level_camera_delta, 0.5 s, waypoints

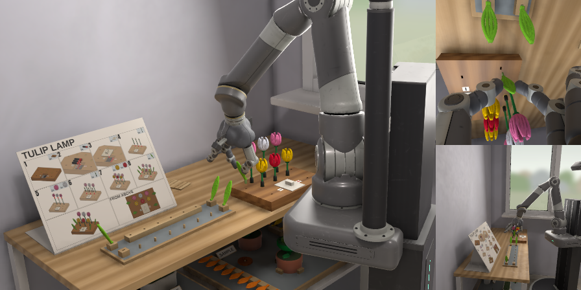R 30 688 1765, 5 94 33, -70 -20 68, 16, tips 0 -20 176, 30 102 174, 0 19 178, -30 96 175. Base. Camera 1608, -2 33 94, 100 6 0

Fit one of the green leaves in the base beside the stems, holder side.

R500509498500503502486t500508497i500507495m500489496r500500500 B501500500
